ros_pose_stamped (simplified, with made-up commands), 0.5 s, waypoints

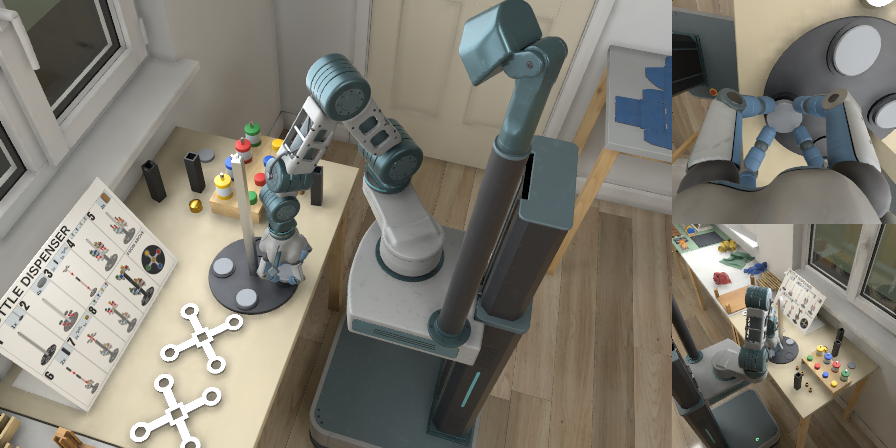R 346 54 43, -1 1 -100, 80 -60 -1, 40, tips 0 -29 156, 29 0 156, 0 31 157, -30 0 156. Base. Camera 11 819 1281, 16 -60 -78, -96 -29 2
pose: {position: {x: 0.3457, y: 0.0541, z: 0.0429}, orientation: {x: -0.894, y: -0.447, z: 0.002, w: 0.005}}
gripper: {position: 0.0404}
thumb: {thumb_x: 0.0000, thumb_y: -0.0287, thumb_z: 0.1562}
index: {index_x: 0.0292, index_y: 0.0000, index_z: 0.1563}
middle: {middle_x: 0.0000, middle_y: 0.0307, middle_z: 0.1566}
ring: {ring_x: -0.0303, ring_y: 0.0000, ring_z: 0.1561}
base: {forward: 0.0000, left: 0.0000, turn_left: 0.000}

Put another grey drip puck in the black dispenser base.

pose: {position: {x: 0.3452, y: 0.0548, z: 0.0329}, orientation: {x: -0.894, y: -0.448, z: 0.003, w: 0.008}}
gripper: {position: 0.0252}
thumb: {thumb_x: 0.0000, thumb_y: -0.0122, thumb_z: 0.1488}
index: {index_x: 0.0047, index_y: 0.0000, index_z: 0.1439}
middle: {middle_x: 0.0000, middle_y: 0.0052, middle_z: 0.1441}
ring: {ring_x: -0.0067, ring_y: 0.0000, ring_z: 0.1451}
base: {forward: -0.0002, left: 0.0000, turn_left: 0.000}
